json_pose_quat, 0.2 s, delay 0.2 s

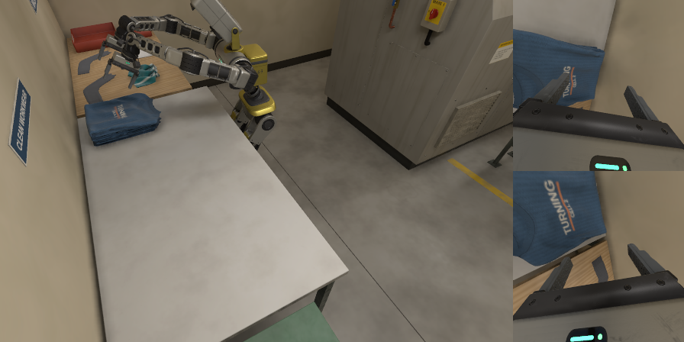R 648 -152 309, 62 6 -78, 78 8 62, 101. L 627 67 308, 62 6 -78, 78 7 62, 101. Base. Camera 474 1460 973, -25 -66 -71, -93 36 -1
{"right": {"position": [0.648, -0.152, 0.309], "rotation": [0.222, 0.631, 0.702, 0.245], "gripper": 0.101}, "left": {"position": [0.627, 0.067, 0.308], "rotation": [0.221, 0.635, 0.699, 0.243], "gripper": 0.101}, "base": [0.000, 0.000, 0.000]}

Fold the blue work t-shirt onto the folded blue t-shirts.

{"right": {"position": [0.576, -0.160, 0.352], "rotation": [0.170, 0.651, 0.716, 0.187], "gripper": 0.105}, "left": {"position": [0.552, 0.073, 0.352], "rotation": [0.169, 0.648, 0.718, 0.189], "gripper": 0.105}}
